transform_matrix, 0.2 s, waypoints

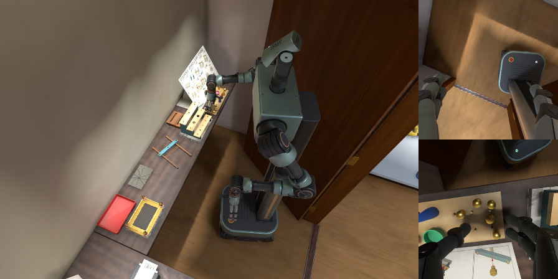R 351 -480 60, 0 0 -100, 40 92 -1, 54, tips 0 -36 145, 12 35 147, -12 35 146. L 186 281 73, 0 9 -100, 3 -100 -9, 126, tips 0 75 145, 12 -74 147, -12 -74 147. Base. Camera 292 873 1513, 3 -59 -81, -100 -7 1
right matrix: -0.918 0.398 -0.004 0.351 0.398 0.918 -0.004 -0.480 0.002 -0.005 -1.000 0.060; gripper: 0.054; thumb: 0.000 -0.036 0.145; index: 0.012 0.035 0.147; middle: -0.012 0.035 0.146
left matrix: 1.000 0.027 0.000 0.186 0.027 -0.995 0.093 0.281 0.002 -0.093 -0.996 0.073; gripper: 0.126; thumb: 0.000 0.075 0.145; index: 0.012 -0.074 0.147; middle: -0.012 -0.074 0.147
base: 0.000 0.000 0.000

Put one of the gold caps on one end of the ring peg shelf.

right matrix: -0.917 0.400 -0.004 0.352 0.400 0.917 -0.005 -0.480 0.001 -0.006 -1.000 0.056
left matrix: 1.000 0.029 0.006 0.186 0.028 -0.994 0.101 0.281 0.009 -0.101 -0.995 0.073
